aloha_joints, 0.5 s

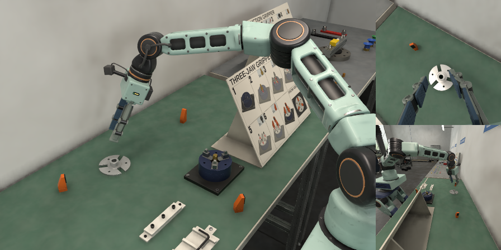R joints 40 67 72 73 130 -57 -27, 710 43 986, 28 34 -90, 77 -64 0, 55. Torso joints 368. Base. Camera -5 614 1573, 51 -67 -54, -79 -61 0
[0.692, 1.166, 1.264, 1.277, 2.261, -1.000, -0.470, 0.40, 0.368, 0.000, 0.000, 0.000]

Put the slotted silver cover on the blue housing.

[0.692, 1.161, 1.271, 1.273, 2.263, -1.010, -0.468, 0.40, 0.312, 0.000, 0.000, 0.000]
